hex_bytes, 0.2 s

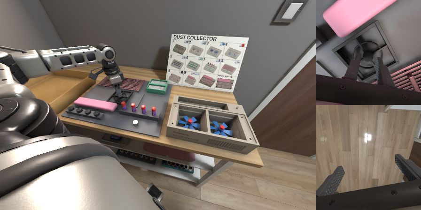R 598 135 -89, 0 100 0, -4 0 100, 110. L -214 360 470, 0 100 0, -51 0 86, 32. Base. Head 37 44. Camera 1225, 0 69 72, 100 0 0

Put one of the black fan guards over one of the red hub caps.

80080080080080080000080F7FC84387A7A47FFB61800800800800800
